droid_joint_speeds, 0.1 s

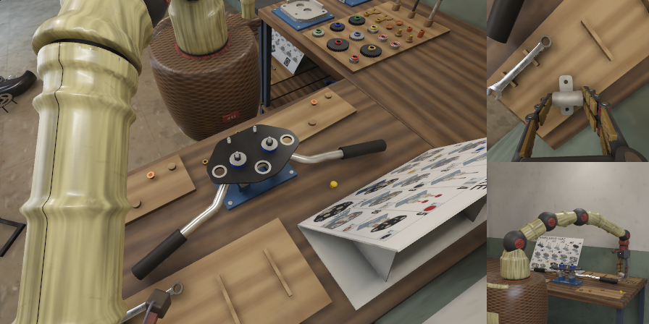R joints 25 61 12 41 0 66 11, 773 -351 890, -1 0 -100, 60 80 0, 64. Torso joints 245. Camera 807 -197 1422, -54 20 -82, 43 90 -7

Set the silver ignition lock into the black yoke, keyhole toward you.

[0.00, 0.00, 0.00, 0.00, 0.00, 0.00, 0.00, 0.59, 0.000]
